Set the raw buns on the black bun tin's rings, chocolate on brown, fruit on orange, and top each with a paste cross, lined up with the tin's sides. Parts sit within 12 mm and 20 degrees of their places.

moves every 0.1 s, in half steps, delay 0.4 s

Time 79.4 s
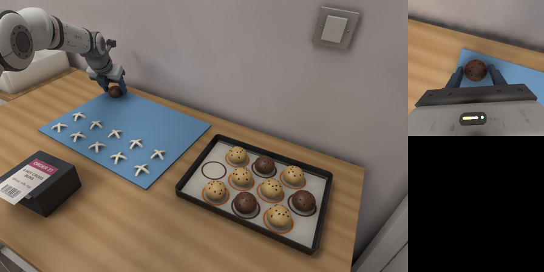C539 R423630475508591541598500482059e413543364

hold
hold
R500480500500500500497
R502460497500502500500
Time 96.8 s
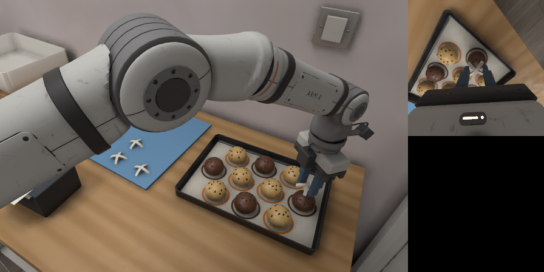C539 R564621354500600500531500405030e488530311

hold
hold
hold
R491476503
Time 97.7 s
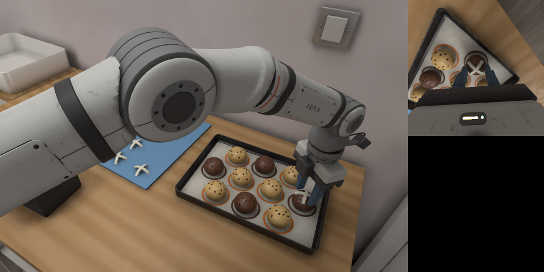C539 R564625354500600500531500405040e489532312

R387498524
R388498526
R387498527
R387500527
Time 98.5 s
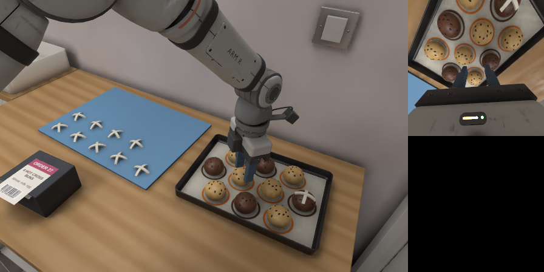C539 R524617363501600500531500405040e467503316

R387500527
R387502527500500500500
R390514527
R397526524
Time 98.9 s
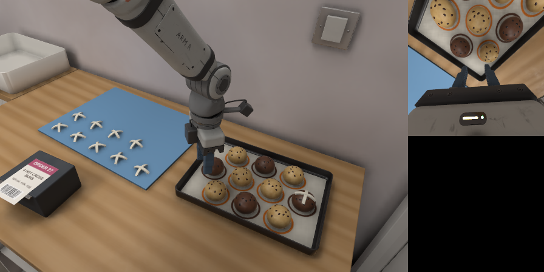C539 R501617369500600500530500405040e455496319

R414540519
R437544515
R466530508
R489512502
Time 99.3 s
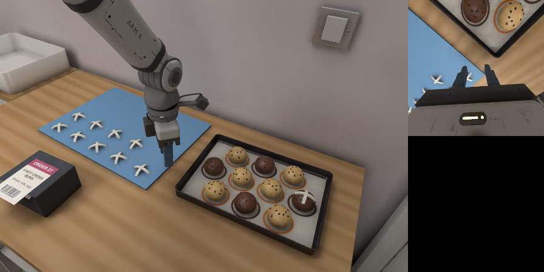C539 R478619375501600500530500405040e443491323

hold
hold
R494518501
R491534503500500500497
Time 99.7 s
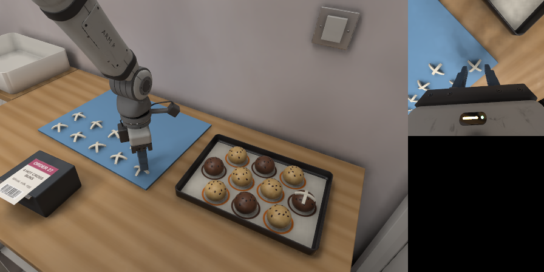C539 R464626378500600500530500405040e438494329

R492536502
R497522501
R498510499500500500497
hold
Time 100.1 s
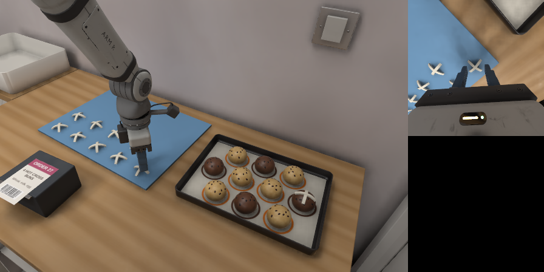C539 R463628378500600500530500405040e439494329

R500500500500500500497
hold
R501498498500500500497
R500500500
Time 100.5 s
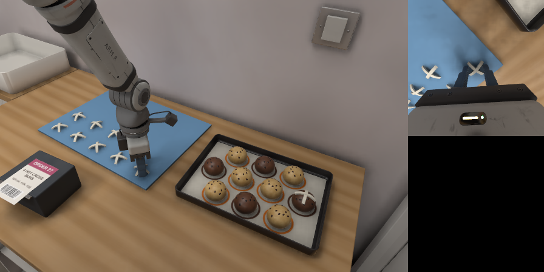C539 R462633378500600500530500404035e439498332

hold
R500500500500500500497
R500498500
R500486500500500500497
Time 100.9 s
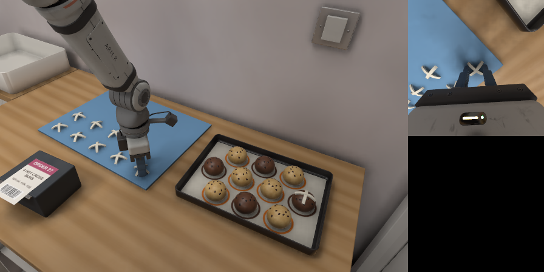C539 R462633378500600500530500405031e439498332

R503468499
R516440491500500500497
R535422485
R562434472500500500497
R585458464
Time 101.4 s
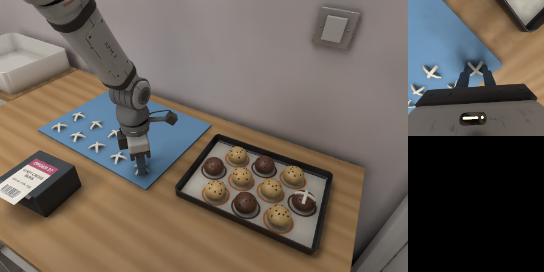C539 R463631378500600500530500405029e439497332

R597482460500500500497
R600494459
R599500458500500500497
R599500458
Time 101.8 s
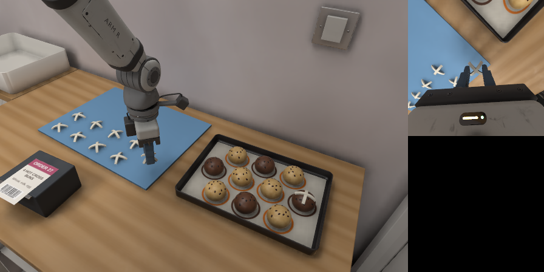C539 R472618374500600500530500405028e439490323

R600500457500500500497
R600500457
R600500457
R599502458498500499497
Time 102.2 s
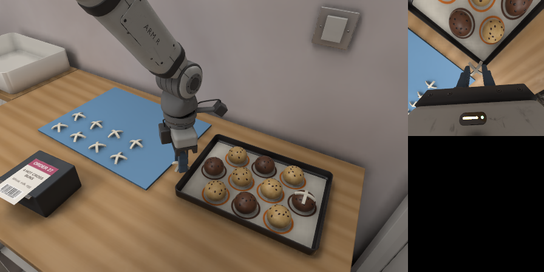C539 R492617366500600500530501405027e449491318

R599500458
R599500458
R600502457500498500497
R599504458
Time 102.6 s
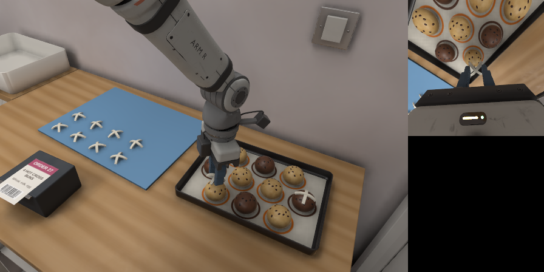C539 R513617356500600501530501405026e460495313

R587506465
R568508471
R538506483499500497497
R514502493
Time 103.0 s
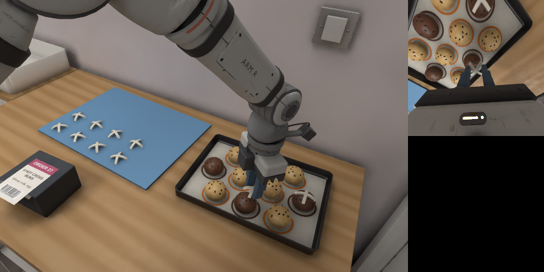C539 R534617348499600500531500405026e471502308

hold
hold
R504524501
R508544498
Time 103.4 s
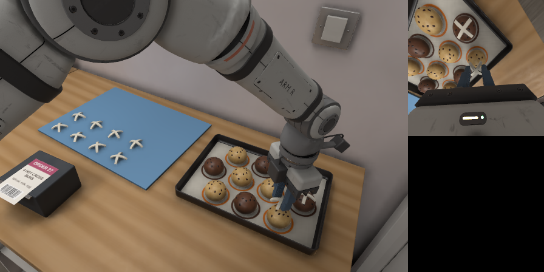C539 R546618342500600500531500405025e479509305

R506542499
R503522499500500500515
R500508500
hold
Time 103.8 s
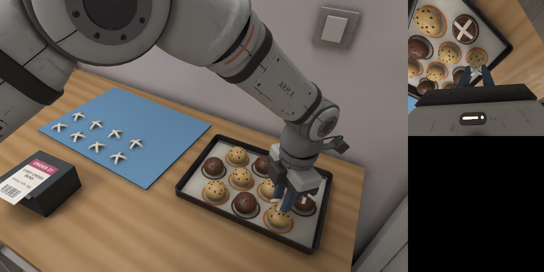C539 R547621343500600500531500405025e479509306

hold
hold
hold
R493476503
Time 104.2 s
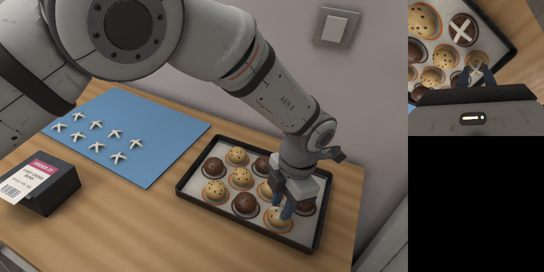C539 R547626343500600500531500405036e481513307

R482456512500502500500
R453454531501502498500
R426470549501502498500
R412484559
R408492561500502500500
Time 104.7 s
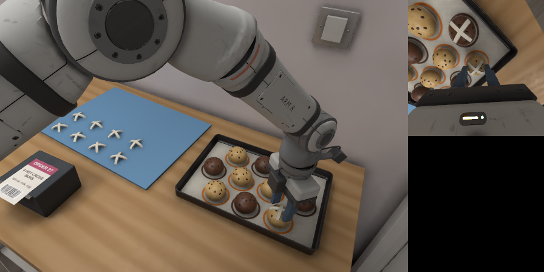C539 R547625343500600500531500405040e481512306

R408498561501502498500
R408500561501502498500
R406500560500502500500
R408500561500502500500
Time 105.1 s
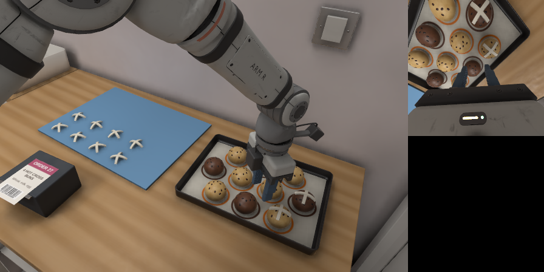C539 R534618352501600500529500404040e472504310

R408498561501504498500
R408498561
R408500561
R410500562501502498500
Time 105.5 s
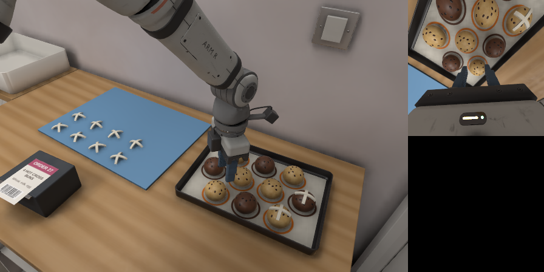C539 R514617364502600500528500404040e462499316

R408500561
R407498558501502498500
R409500559
R408504561500502500500
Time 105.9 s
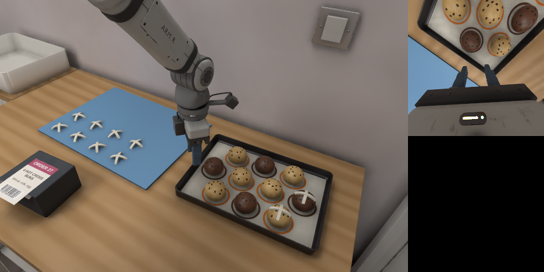C539 R495617377503600501526500403040e451496323

R409514559500504500500
R414526555
R430540546503502499500
R449544536
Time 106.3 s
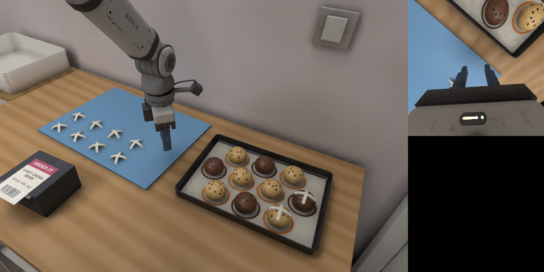C539 R476617390505600501525500403040e441496330

R473530518
R491510506
hold
hold
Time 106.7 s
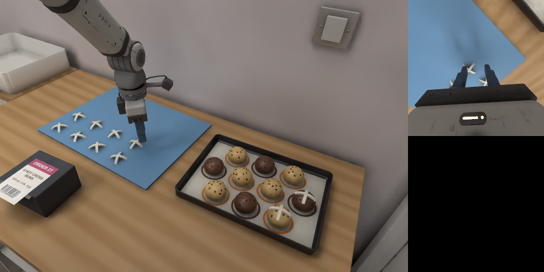C539 R459622401505600501523500403040e433500338

R496520502
R491536506500500500497
R492536504
R496522502
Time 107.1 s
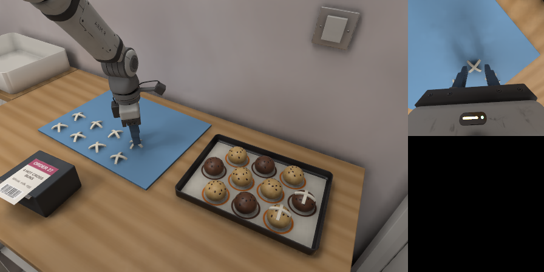C539 R455626403505600502522500403040e431503340

R498510499500500500497
hold
R500500500500500500497
hold
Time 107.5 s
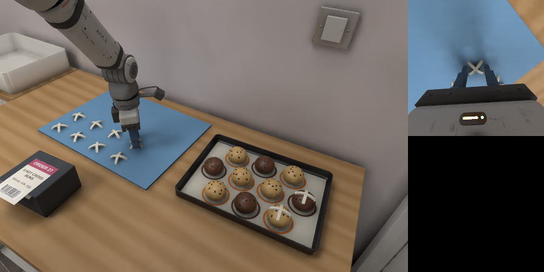C539 R454632404505600501522500403037e431506343

R501498498500500500497
hold
hold
R500500500500500500497
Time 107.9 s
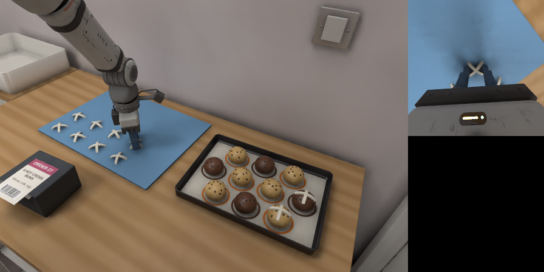C539 R454633404505600501522500403031e431507344

R500498500
R500484500500500500497
R503466499
R521438495501498498497
R547420488
R578434478499498497497
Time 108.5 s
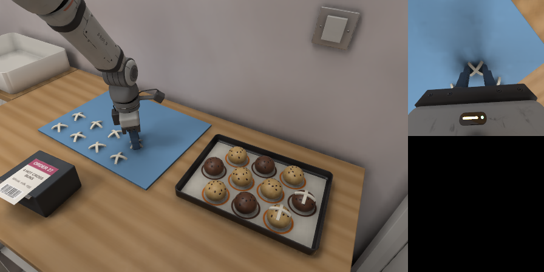C539 R454633404505600501522500403029e432507344

R600462474499498497500
R612488470499498497497
R615496469502498497500
R613498468502498497497
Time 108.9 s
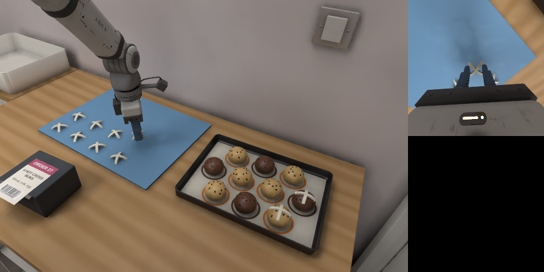C539 R458622403506600502523500403028e432501338

R613500468501498496500
R613500468
R614500471499498497497
R614500471501496496500
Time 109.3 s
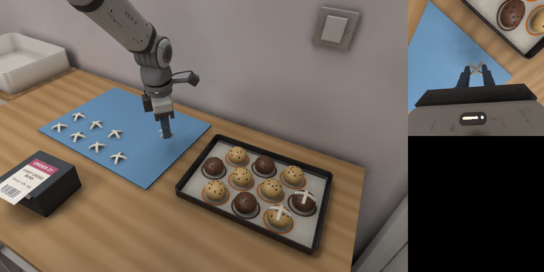C539 R481617397508600502525500403027e442500333

R613500468
R613500468502498497497
R613500468502498497500
R615500469501498496500
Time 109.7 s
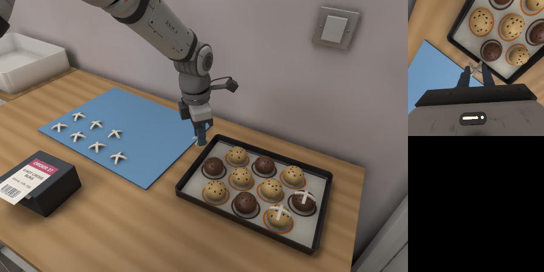C539 R504617391509600503526500403026e454504329

R613500468
R615502469501498496497
R612504470
R598506473501498496500
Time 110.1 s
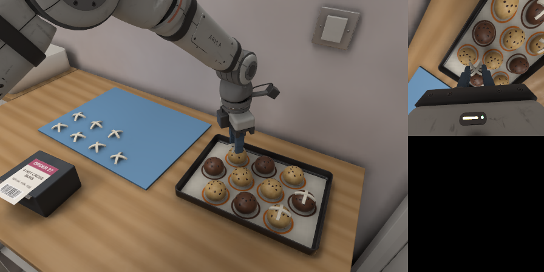C539 R528617384512599504528501404026e466511326

R580508479
R545506487
hold
R500498500501500498497
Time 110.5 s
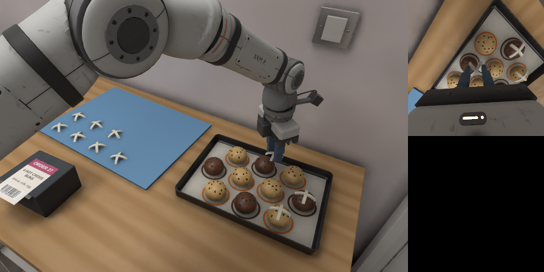C539 R552617378513599504530500404025e477523322

hold
hold
hold
R500498500
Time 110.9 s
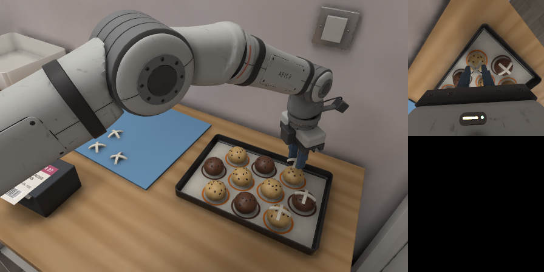C539 R563619375515599505530500405025e483531321

hold
hold
hold
R503522499
R506542499
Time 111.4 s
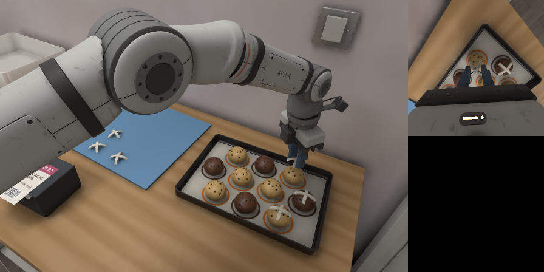C539 R563618375515599505530500405025e483531321

R506542499
R503522499500500500515
R500508500
hold
R500502500
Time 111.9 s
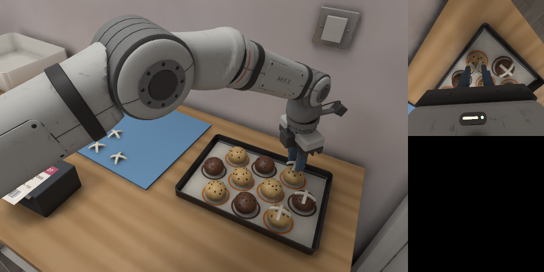C539 R563623375515599505530500405025e484534321

hold
hold
hold
hold
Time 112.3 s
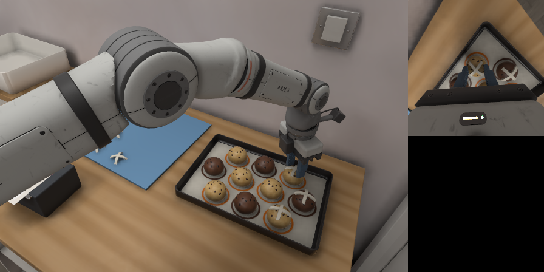C539 R564626375515599505530500405040e484536321

R490476500499498502500
R474454502499496502500
R439452507499494502500
R406468511498492503500
